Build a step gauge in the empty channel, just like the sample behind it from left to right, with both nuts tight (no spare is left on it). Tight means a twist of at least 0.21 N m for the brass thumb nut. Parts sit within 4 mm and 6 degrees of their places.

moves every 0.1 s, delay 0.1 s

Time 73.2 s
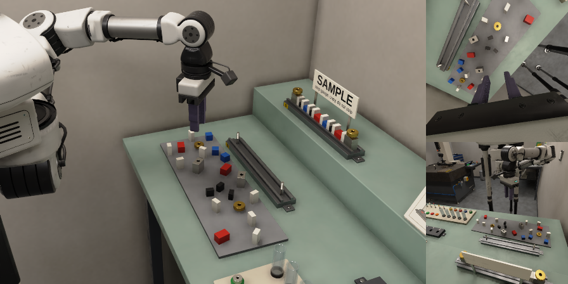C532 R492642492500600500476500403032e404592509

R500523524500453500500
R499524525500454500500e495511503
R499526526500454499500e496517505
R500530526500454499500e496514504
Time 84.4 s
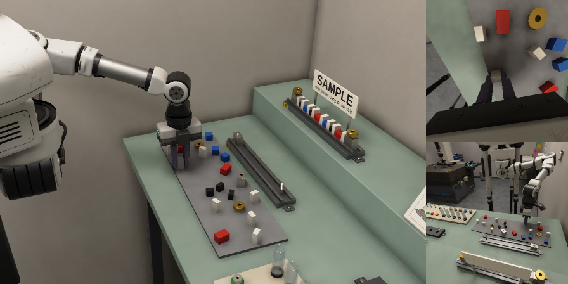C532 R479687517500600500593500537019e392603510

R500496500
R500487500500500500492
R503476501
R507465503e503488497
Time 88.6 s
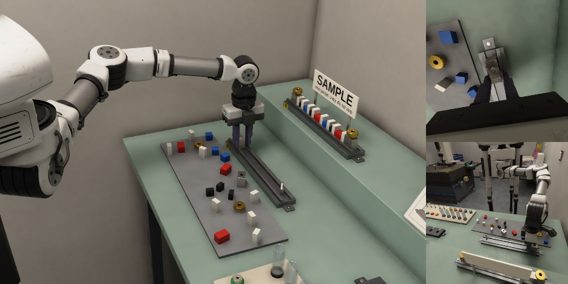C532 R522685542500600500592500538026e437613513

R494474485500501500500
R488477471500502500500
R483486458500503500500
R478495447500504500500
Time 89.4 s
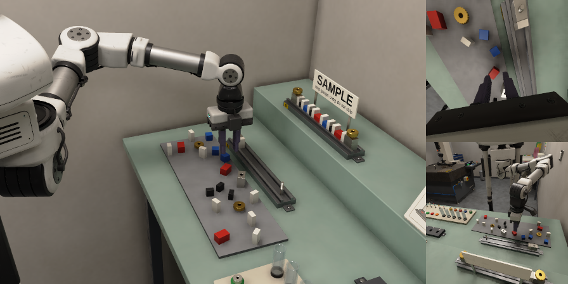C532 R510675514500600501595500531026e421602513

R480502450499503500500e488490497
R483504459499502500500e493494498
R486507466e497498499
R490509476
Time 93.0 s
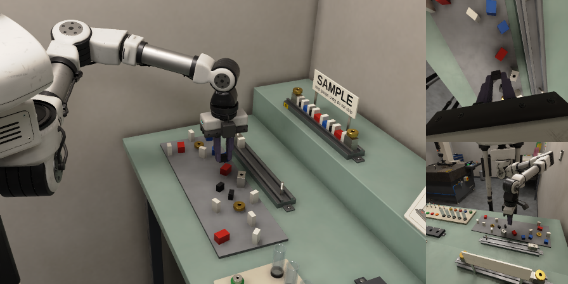C532 R509673507500600499595500530019e419598512

R527500558501494500500
R524500552501495500500
R520501543501497499500
R517503535
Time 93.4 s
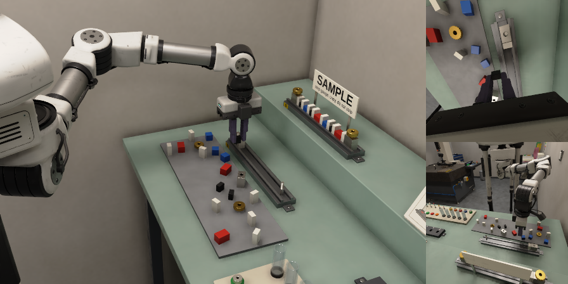C532 R519673529499600499593501538019e430603512

R512506526
R507508515501500500500
R503507507
hold
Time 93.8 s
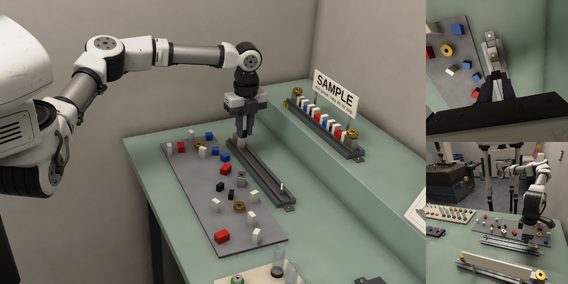C532 R523675538500600499592500538019e437607512

hold
hold
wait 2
R500506500
R500513499
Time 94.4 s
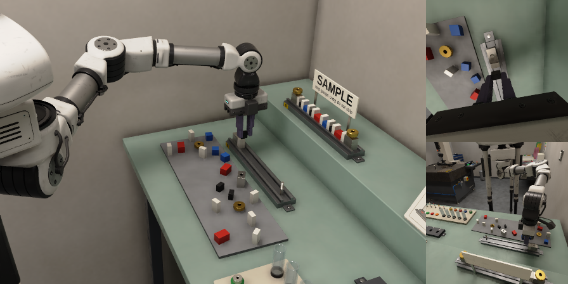C532 R523676538500600500592500538019e437608512

R500519499
R500520500
R500517500
R500513500
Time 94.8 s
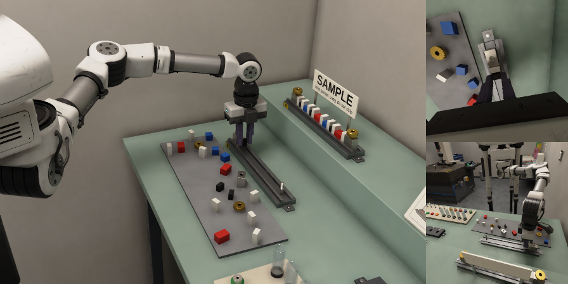C532 R523683538500600500592500538019e437611513

R500509501
R499506503
R499503503
hold
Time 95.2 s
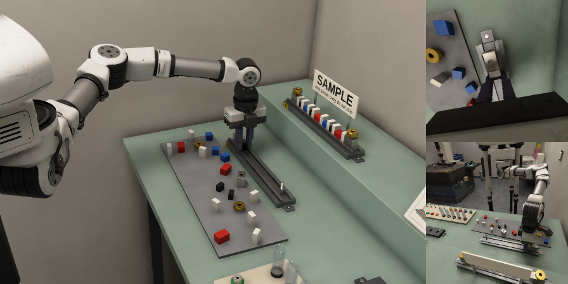C532 R523686539500600500592500538019e438613513

hold
R499502500500500500515
R499502500500500500513
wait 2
R500501500
hold
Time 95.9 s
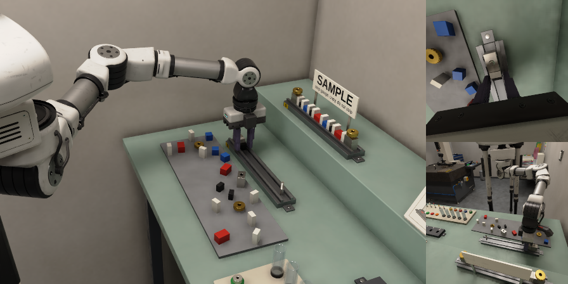C532 R523687539500600500592500538034e437613513

R500495500
R500487500
R494478499500507500500
R484472496500521500500
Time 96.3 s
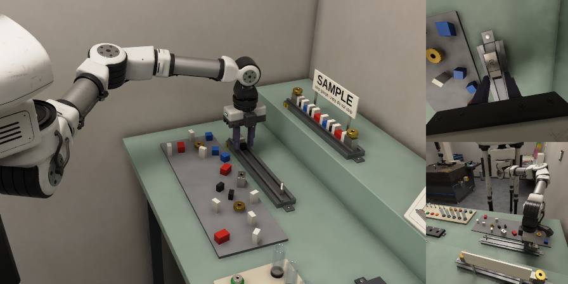C532 R523684539500600500592500538032e437612513

R472475494501534500500
R465485492501543500500e462495505
R461496491500548501500
R458501490500549501500
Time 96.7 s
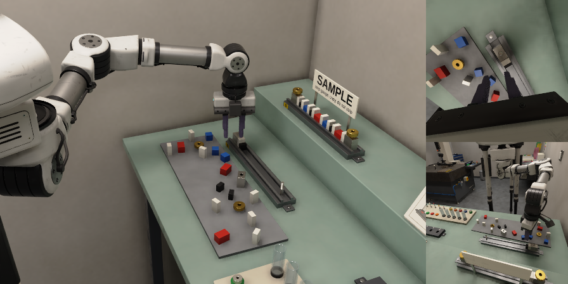C532 R513675536501600501600499498032e426607514

R459503490500540501500
R462506491500524501500
R471510493499510501500
R483512496499503500500
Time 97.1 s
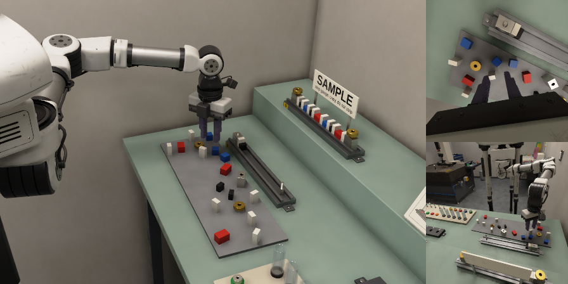C532 R497676533500600501584500446032e409607514

R494510499
R499505500
hold
hold
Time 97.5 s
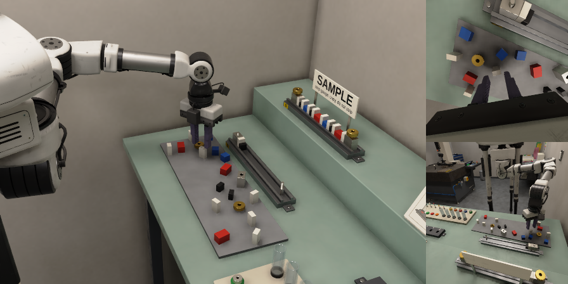C532 R493680532500600500583500444032e405609514

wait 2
R500504500
R500509500500501500500
R500515500
R500517500
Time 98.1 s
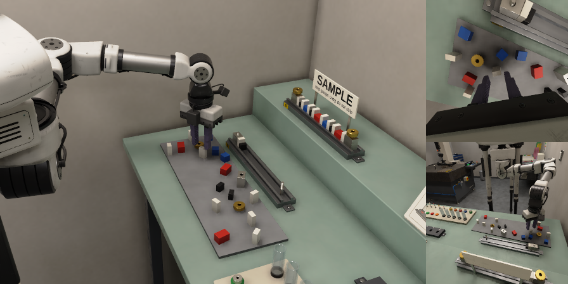C532 R493681532500600500583500444032e405610514

R500514500
R500509500
hold
hold
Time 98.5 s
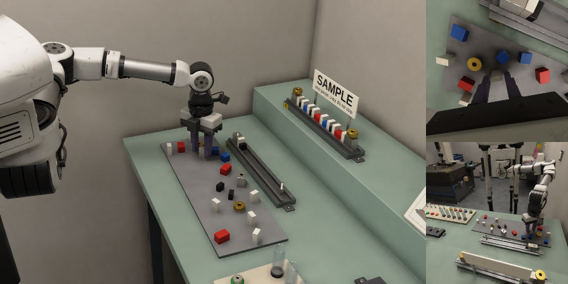C532 R493687532500600500582500443032e405612515

hold
R500500500500500500479
hold
hold
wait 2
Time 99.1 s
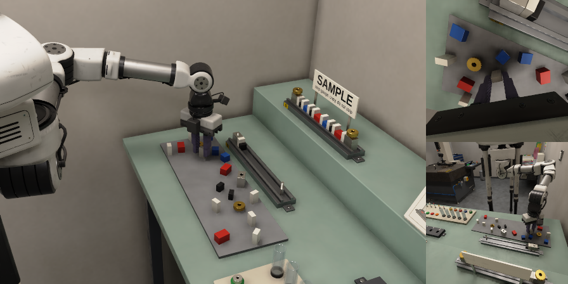C532 R493687531500600500582500443020e405612515

hold
R500497500
R500490500
R502479500500497500500
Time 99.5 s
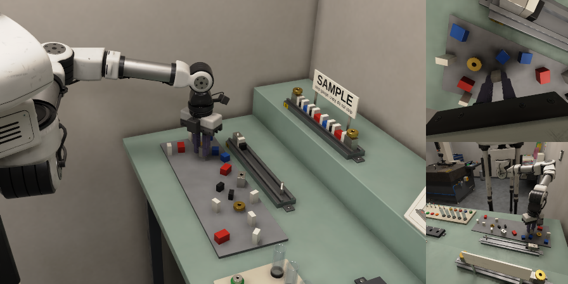C532 R493686531500600500582500443019e405612515

R504468500500493500500
R512467501500484500500
R524474503500471500500
R534486504500461500500
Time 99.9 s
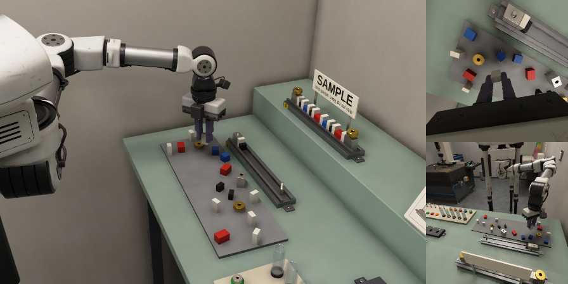C532 R496674532500600500590500457019e407607514

R537494504500457500500
R538498504500457500500
R539499505500458499500
R538500505500467499500
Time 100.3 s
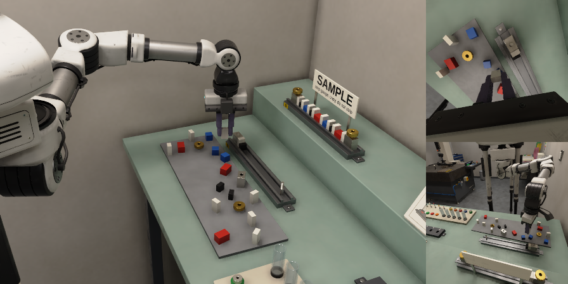C532 R511672534499600500599501515019e422604514

R535503505500481499500
R526505503
R515508502
R505507501
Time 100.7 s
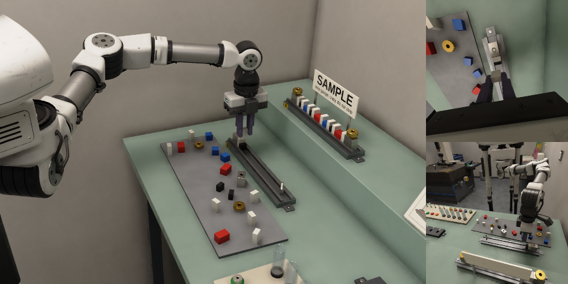C532 R523674535500600500592500538019e436606512

hold
hold
R500499500
hold
hold
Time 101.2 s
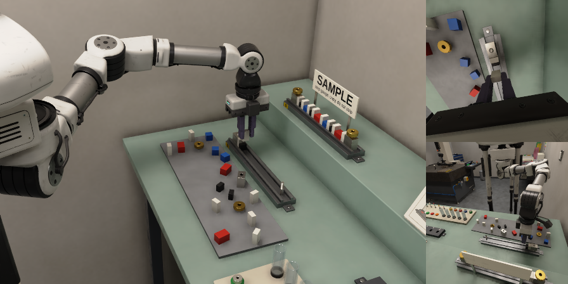C532 R524675535500600500593500538019e437607512

hold
R500506500500499500500
R501512500
R501518500
R501520501
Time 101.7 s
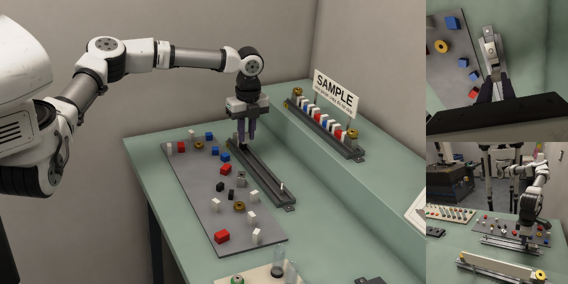C532 R524678535500600500592500539019e437608512

R500518500
R500513500
R499508502
R499505503
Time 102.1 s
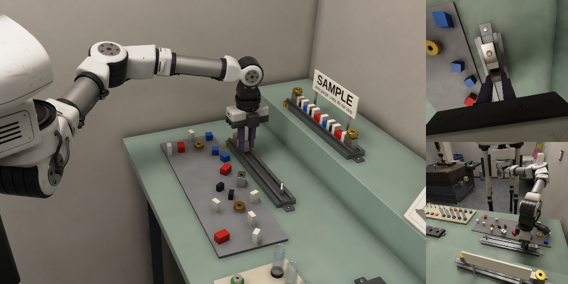C532 R524684536500600500592500539019e438611513

hold
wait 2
R500501500500500500515
R500501500500500500513
hold
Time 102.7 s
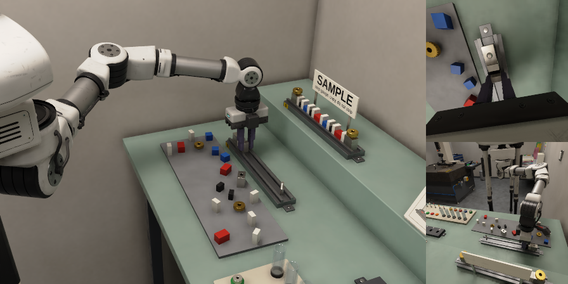C532 R524685536500600500592500539019e438612513

hold
hold
R500500500
R500495500
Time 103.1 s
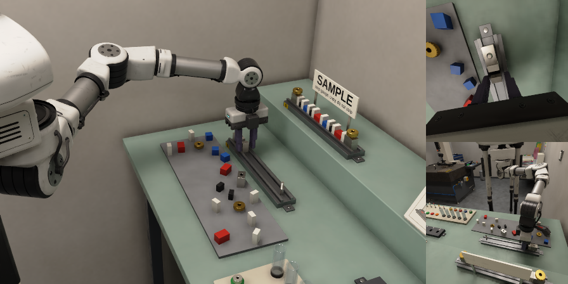C532 R524685536500600500592500539032e438612513

R500486500
R493478496500494500500
R480474489500485500500
R469480484500480500500
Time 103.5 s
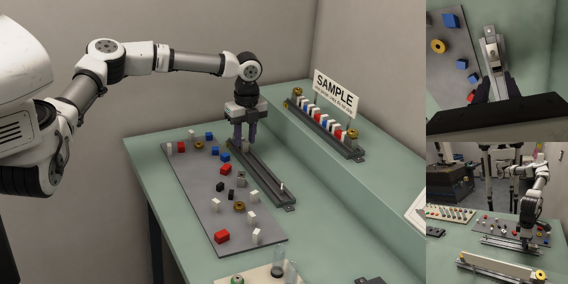C532 R522679535500600500590500544032e437609513

R465493481500483500500
R472507484499489500500
R484513490
R494511497
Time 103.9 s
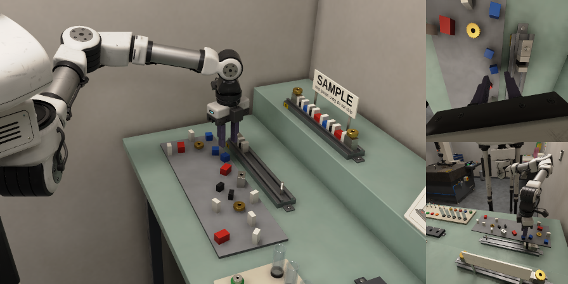C532 R510677529501600500579499561032e423602513

R499506499500500501500
hold
hold
hold
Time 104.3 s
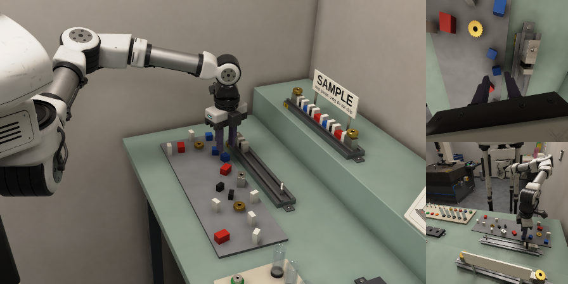C532 R510680528500600500579500561032e422603513

hold
R500505500500501500500
R500510500500502500500e499509502
R500516500
R500518501
R500516501
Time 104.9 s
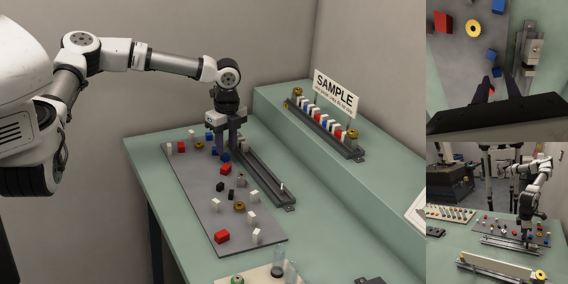C532 R510683528500600500580500560032e422606514

R500511500
hold
hold
hold
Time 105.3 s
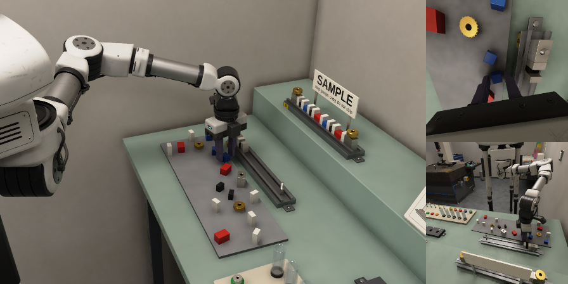C532 R510688528500600500580500560032e423608514

hold
R500500500500500500479
hold
hold
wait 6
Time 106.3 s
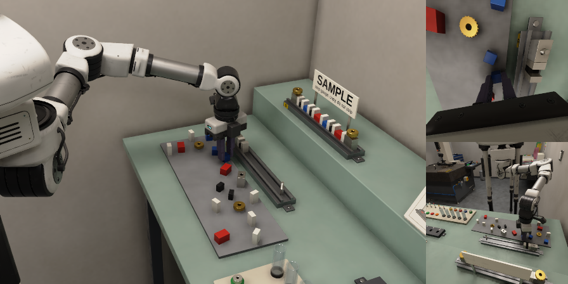C532 R510688528500600500580500560019e423608514

hold
R500499500
R500493500
R500485500
R501473500500502500500
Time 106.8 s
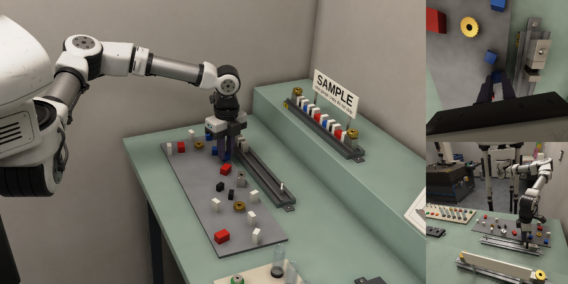C532 R510686528500600500580500560019e423608514

R505466501500506500500
R518469505500513500500
R531479508500518500500
R536493509500516500500
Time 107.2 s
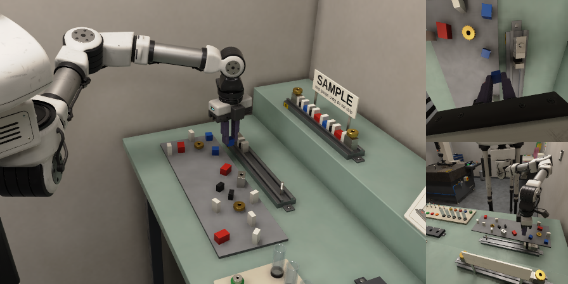C532 R514674529500600500587500550019e424603513

R532501508500510500500
R520506506
R510507503
R503506502
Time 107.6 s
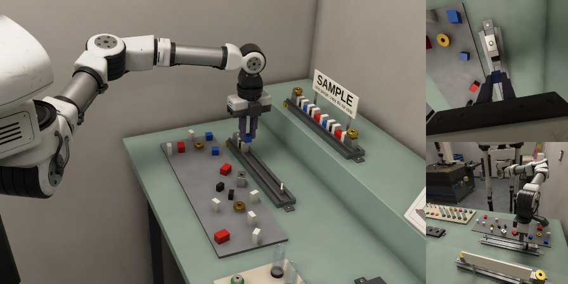C532 R525675532500600499592501539019e437606512

hold
hold
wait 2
R499506500500501500500
R499512500
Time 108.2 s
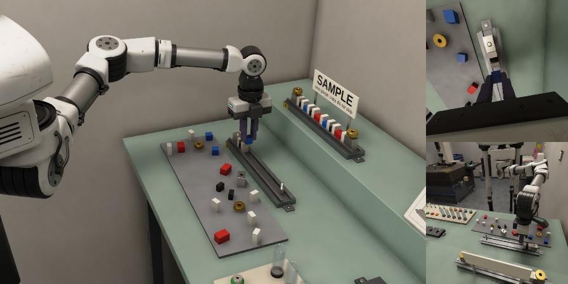C532 R525676533500600500592500539019e438607512

R499518500
R500520500
R500518500
R500513501
